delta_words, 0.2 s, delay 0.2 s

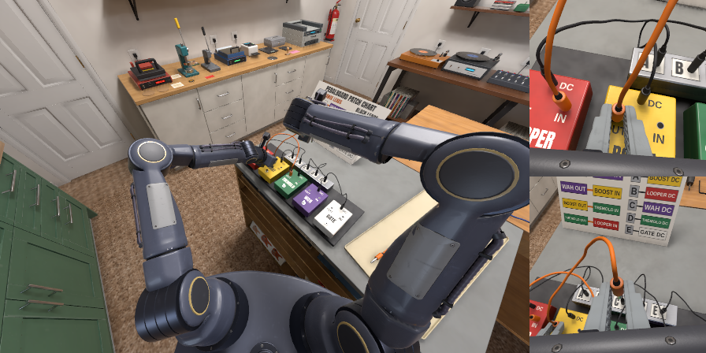R 175 389 531, 40 67 62, 85 -1 -53, 13. L 41 605 616, 47 69 54, 74 1 -67, 13. Base. Camera 687, 0 77 64, 100 0 0

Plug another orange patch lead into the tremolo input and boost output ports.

R up 1 near 1 close 13 L left 1 near 1 tipleft 1 open 12 B500500500
